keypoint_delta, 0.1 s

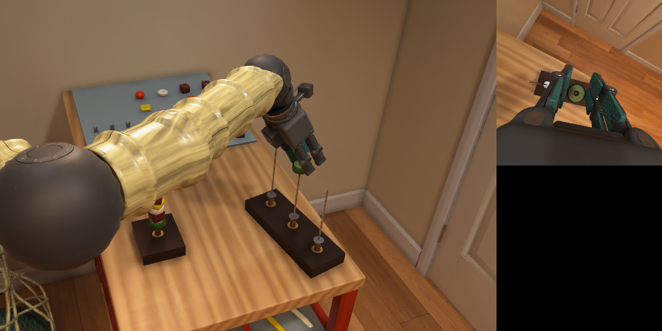R 147 593 854, 43 86 28, 55 0 -84, 33. Base. Camera 803, 3 59 81, 100 -5 0

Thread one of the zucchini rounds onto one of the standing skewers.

R500539500503499495497499505 B500500500
